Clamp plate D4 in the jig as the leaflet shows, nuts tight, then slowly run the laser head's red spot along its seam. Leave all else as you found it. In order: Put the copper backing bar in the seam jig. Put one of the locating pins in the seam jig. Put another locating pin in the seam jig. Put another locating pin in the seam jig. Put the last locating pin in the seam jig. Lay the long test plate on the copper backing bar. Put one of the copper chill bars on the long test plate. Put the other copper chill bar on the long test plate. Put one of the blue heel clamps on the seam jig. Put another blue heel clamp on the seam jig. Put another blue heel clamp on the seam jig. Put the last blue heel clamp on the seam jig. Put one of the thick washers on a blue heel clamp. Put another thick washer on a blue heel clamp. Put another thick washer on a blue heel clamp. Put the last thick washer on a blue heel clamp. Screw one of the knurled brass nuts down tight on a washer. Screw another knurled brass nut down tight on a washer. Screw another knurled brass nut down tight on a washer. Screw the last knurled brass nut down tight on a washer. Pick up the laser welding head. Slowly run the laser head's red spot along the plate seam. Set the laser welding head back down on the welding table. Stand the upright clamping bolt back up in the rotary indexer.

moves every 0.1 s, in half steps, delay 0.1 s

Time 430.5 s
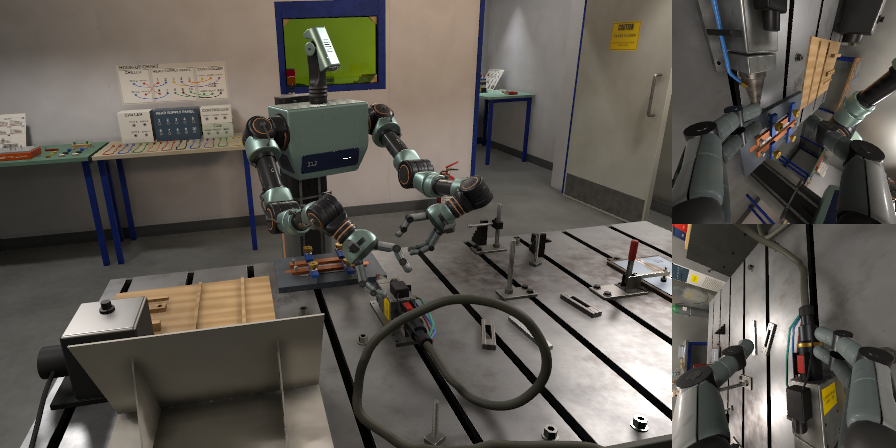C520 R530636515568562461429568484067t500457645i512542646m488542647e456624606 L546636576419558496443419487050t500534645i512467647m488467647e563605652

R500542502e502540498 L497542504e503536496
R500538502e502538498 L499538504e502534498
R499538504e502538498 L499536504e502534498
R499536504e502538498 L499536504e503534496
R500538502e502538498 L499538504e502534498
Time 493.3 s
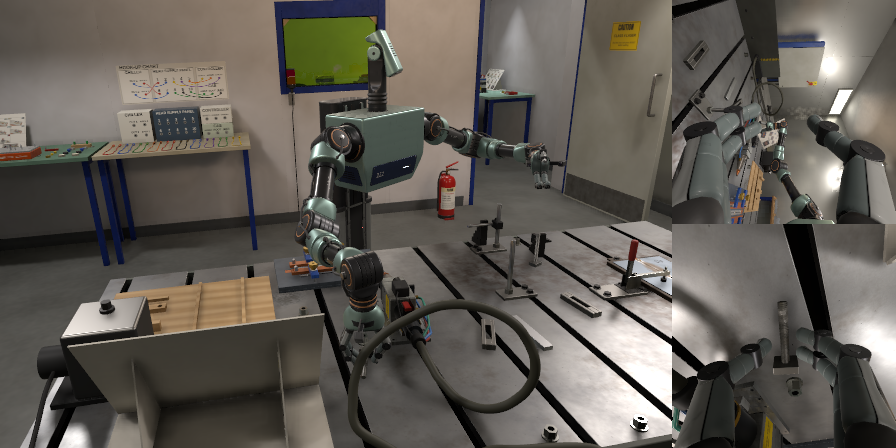C520 R512671490502599515401500513027t500478646i512521646m488521646e485618557 L660603629476504403492400498050t500535645i512467647m488467646e635605756

hold
hold
Rt500503499i500499500m500499500
R498498502498500502500t500506499i500496500m500496500
hold
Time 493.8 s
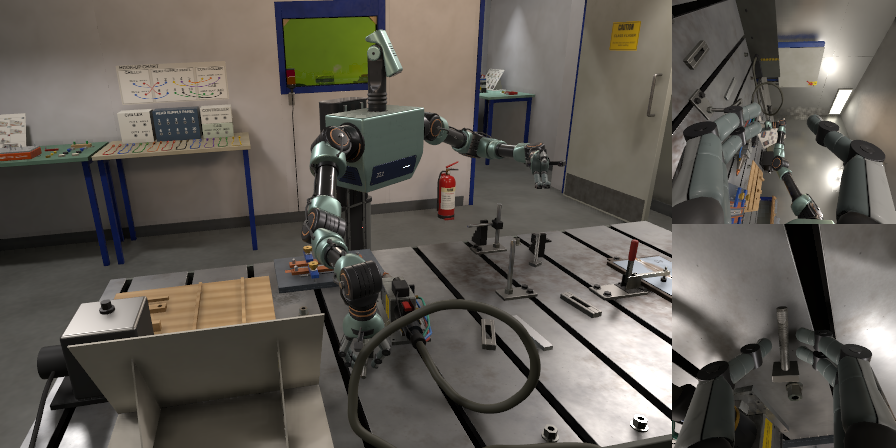C520 R511674490503598518401500513026t500478646i512521646m488521646e488617556 L660603629476504403492400498050t500535645i512467647m488467646e635605756

R500498502498500500500t500505500i500496500m500496500
Rt500504500i500496500m500496500
Rt500504500i500496500m500496500
R498498502t500504500i500496500m500496500
Rt500504500i500496500m500496500
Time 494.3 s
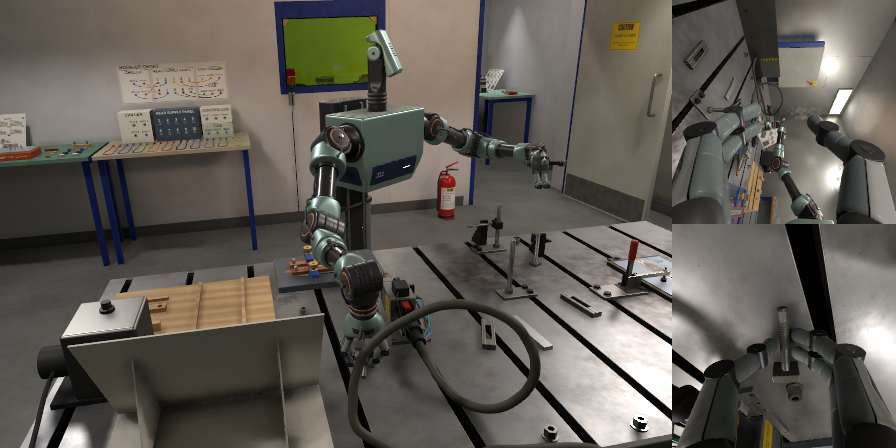C520 R512674490502598517401500513014t500485645i512516646m488516646e487617556 L660603629476504403492400498050t500535645i512467647m488467646e635605756

Rt500504500i500496500m500496500
Rt500499500i500496500m500496500
Rt500501500i500499500m500499500
Rt500507497i500495498m500496498
Rt500516493i500491496m500491496
Rt500520490i500487494m500487494
Ri500487494
Ri500486494m500486494
